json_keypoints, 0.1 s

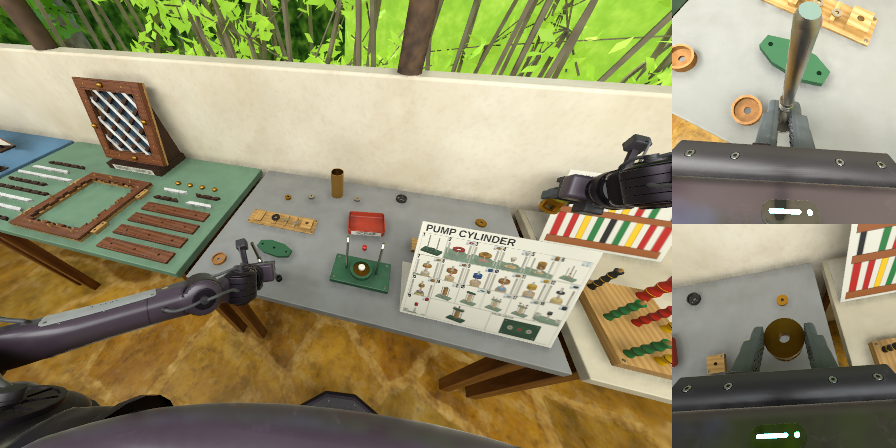R 609 -496 346, 69 -17 -71, -25 -97 0, 43. L 489 279 99, 68 17 -71, 24 -97 0, 11. Base. Camera 135 6 710, 67 7 -74, 10 -99 0
{"right": {"points": [526.8, -475.7, 430.7, 616.8, -465.8, 345.9, 601.4, -527.0, 345.8]}, "left": {"points": [406.8, 258.3, 183.7, 492.7, 264.0, 98.8, 485.1, 293.9, 98.7]}, "base": [0.0, 0.0, 0.000]}

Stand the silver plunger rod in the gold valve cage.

{"right": {"points": [516.8, -457.2, 433.2, 605.5, -450.7, 348.3, 593.1, -502.6, 348.2]}, "left": {"points": [405.6, 258.4, 184.4, 490.3, 269.4, 99.4, 485.4, 288.8, 99.4]}}
